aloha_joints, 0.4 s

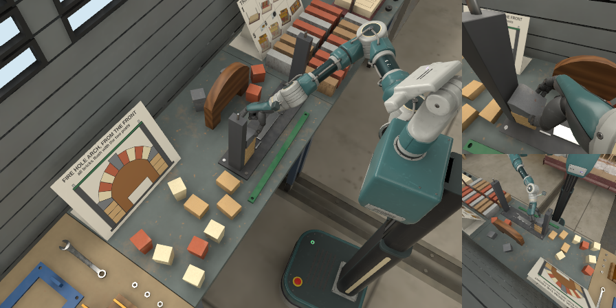R joints 82 62 -106 117 35 -37 102, 530 -113 169, 6 50 -86, 99 -12 0, 50, tips 15 14 125, 24 79 126, 6 79 125, -10 43 56, -22 42 51. Torso joints 819. Base. Camera 239 658 1369, 22 -46 -86, -90 -43 1
[1.424, 1.076, -1.849, 2.047, 0.609, -0.638, 1.772, 0.52, 0.015, 0.014, 0.125, 0.024, 0.079, 0.126, 0.006, 0.079, 0.125, -0.010, 0.043, 0.056, -0.022, 0.042, 0.051, 0.819, 0.000, 0.000, 0.000]

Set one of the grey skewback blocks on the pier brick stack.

[1.371, 1.062, -1.826, 2.027, 0.552, -0.602, 1.818, 0.36, 0.018, 0.052, 0.113, 0.022, 0.059, 0.122, 0.006, 0.058, 0.119, -0.011, 0.043, 0.056, -0.021, 0.041, 0.052, 0.819, 0.000, 0.000, 0.000]
